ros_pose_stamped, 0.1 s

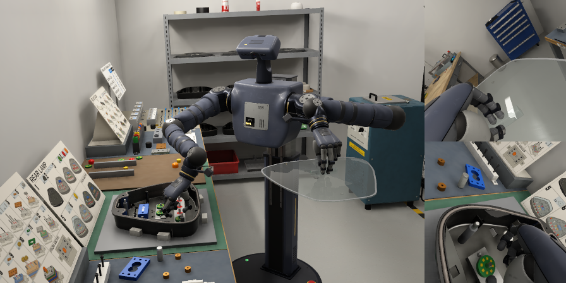R 660 1 45, 0 0 -100, 95 -31 0, 27, tips 16 18 106, 17 76 108, 6 44 74, -10 41 65, -21 38 58. L 430 447 233, 13 14 -98, -68 -71 -19, 7, tips 15 -35 124, 23 -58 125, 5 -57 126, -10 -43 56, -22 -42 51. Base. Camera 1667 956 734, -76 -59 -29, -60 80 -4
right_pose: {position: {x: 0.6601, y: 0.0007, z: 0.0446}, orientation: {x: 0.809, y: 0.588, z: 0.000, w: 0.001}}
right_gripper: {position: 0.0268}
right_thumb: {thumb_x: 0.0164, thumb_y: 0.0180, thumb_z: 0.1065}
right_index: {index_x: 0.0166, index_y: 0.0762, index_z: 0.1080}
right_middle: {middle_x: 0.0062, middle_y: 0.0435, middle_z: 0.0735}
right_ring: {ring_x: -0.0099, ring_y: 0.0407, ring_z: 0.0648}
right_little: {little_x: -0.0213, little_y: 0.0381, little_z: 0.0577}
left_pose: {position: {x: 0.4297, y: 0.4466, z: 0.2333}, orientation: {x: -0.923, y: 0.373, z: -0.034, w: 0.087}}
left_gripper: {position: 0.0070}
left_thumb: {thumb_x: 0.0150, thumb_y: -0.0354, thumb_z: 0.1238}
left_index: {index_x: 0.0234, index_y: -0.0576, index_z: 0.1251}
left_middle: {middle_x: 0.0053, middle_y: -0.0572, middle_z: 0.1256}
left_ring: {ring_x: -0.0099, ring_y: -0.0432, ring_z: 0.0556}
left_little: {little_x: -0.0217, little_y: -0.0416, little_z: 0.0512}
base: {forward: 0.0000, left: 0.0000, turn_left: 0.000}

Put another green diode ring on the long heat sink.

right_pose: {position: {x: 0.6536, y: -0.0227, z: 0.0774}, orientation: {x: 0.809, y: 0.588, z: 0.000, w: 0.000}}
right_gripper: {position: 0.0270}
right_thumb: {thumb_x: 0.0164, thumb_y: 0.0181, thumb_z: 0.1064}
right_index: {index_x: 0.0166, index_y: 0.0763, index_z: 0.1079}
right_middle: {middle_x: 0.0062, middle_y: 0.0434, middle_z: 0.0742}
right_ring: {ring_x: -0.0099, ring_y: 0.0407, ring_z: 0.0659}
right_little: {little_x: -0.0213, little_y: 0.0383, little_z: 0.0585}
left_pose: {position: {x: 0.4289, y: 0.4459, z: 0.2352}, orientation: {x: -0.923, y: 0.373, z: -0.035, w: 0.088}}
left_gripper: {position: 0.0000}
left_thumb: {thumb_x: 0.0168, thumb_y: -0.0544, thumb_z: 0.1168}
left_index: {index_x: 0.0217, index_y: -0.0477, index_z: 0.1213}
left_middle: {middle_x: 0.0055, middle_y: -0.0480, middle_z: 0.1212}
left_ring: {ring_x: -0.0100, ring_y: -0.0435, ring_z: 0.0554}
left_little: {little_x: -0.0210, little_y: -0.0408, little_z: 0.0519}
